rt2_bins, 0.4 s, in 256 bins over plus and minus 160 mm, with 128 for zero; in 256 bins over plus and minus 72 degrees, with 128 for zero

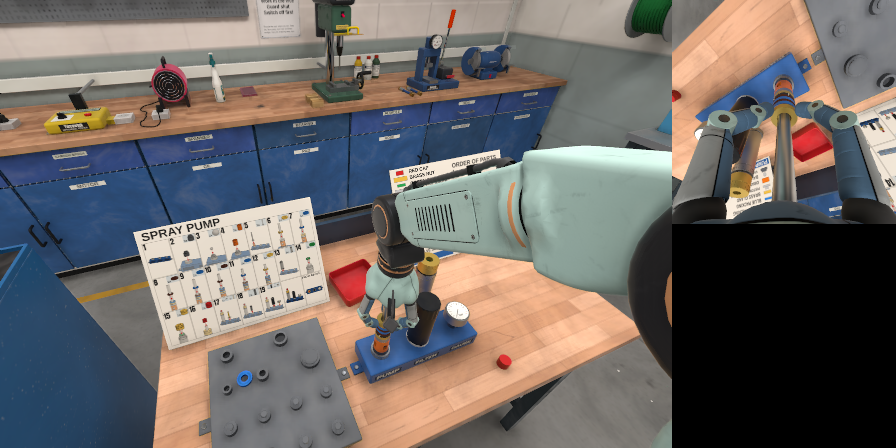R 411 125 158, 1 0 -100, 62 78 1, 29, tips 0 -22 147, 20 12 147, -19 11 148. Base. Camera 62 212 669, 78 2 -62, 3 -100 0

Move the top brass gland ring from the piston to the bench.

0 128 128 129 128 128 128 234 128 137 125 117 121 124 138 122 124 128 128 128
